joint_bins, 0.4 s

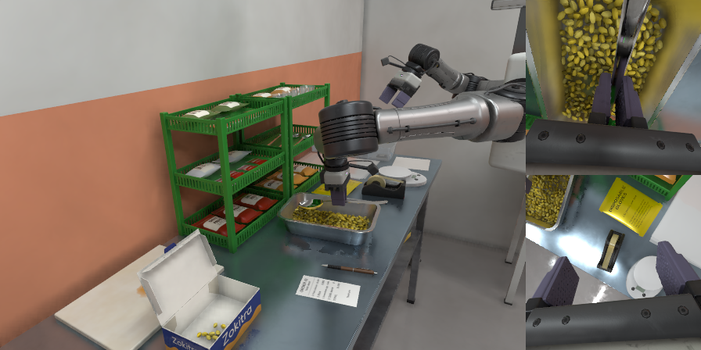R joints 79 25 -61 117 -106 85 27, 473 11 340, 31 49 -82, 86 -51 2, 94. L joints 101 74 -123 122 86 -69 75, 380 366 106, -6 -8 -100, -48 87 -4, 10. Torso joints 330. Camera -265 1092 566, 76 -54 -36, -59 -81 -5

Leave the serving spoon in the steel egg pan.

128 128 128 128 128 128 128 255 109 114 125 117 117 146 133 0 128
